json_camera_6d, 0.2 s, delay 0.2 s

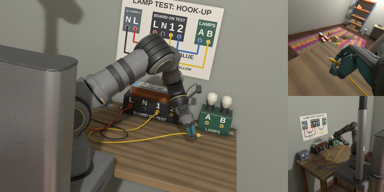R 172 140 1146, 35 87 35, -4 38 -92, 3, tips 15 27 91, 16 48 92, 6 37 55. Base. Camera 596, 13 -93 -35
{"arm": {"position": [0.172, 0.140, 1.146], "rotation": [0.938, -0.306, -0.165, -0.038, 0.381, -0.924], "gripper": 0.003, "thumb": [0.015, 0.027, 0.091], "index": [0.016, 0.048, 0.092], "middle": [0.006, 0.037, 0.055]}, "base": [0.000, 0.000, 0.000]}

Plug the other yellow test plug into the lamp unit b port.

{"arm": {"position": [0.176, 0.141, 1.147], "rotation": [0.939, -0.301, -0.164, -0.039, 0.382, -0.924], "gripper": 0.000, "thumb": [0.014, 0.029, 0.089], "index": [0.016, 0.045, 0.090], "middle": [0.006, 0.037, 0.055]}, "base": [0.013, -0.060, 0.002]}
